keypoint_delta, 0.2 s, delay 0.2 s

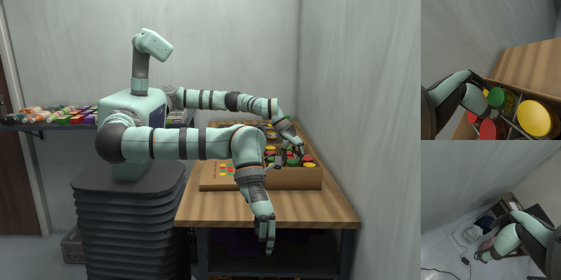R 90 404 578, 0 100 1, 16 1 -99, 38, tips 12 5 104, 13 73 105, 5 37 62. L 276 447 1101, 0 100 0, -82 0 57, 24, tips 12 -13 105, 12 -63 105, 5 -37 53. Base. Camera 546, -1 31 95, 100 4 0

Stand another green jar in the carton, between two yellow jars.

R500500500499500505500500496t500500500i500499500m500500500 L499511500514499491488499508t501480496i503520495m500500500 B500500500
